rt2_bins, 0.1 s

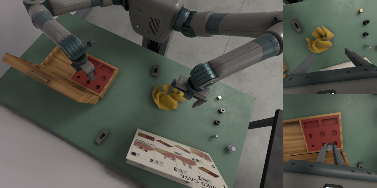R 570 -125 136, 0 0 -100, 26 97 0, 27. L 467 365 184, 0 0 -100, 0 100 0, 128. Base. Camera 780 270 900, -31 -12 -94, -47 88 4

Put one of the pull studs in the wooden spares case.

0 128 128 128 128 128 128 221 128 128 128 128 128 128 0 131 117 129
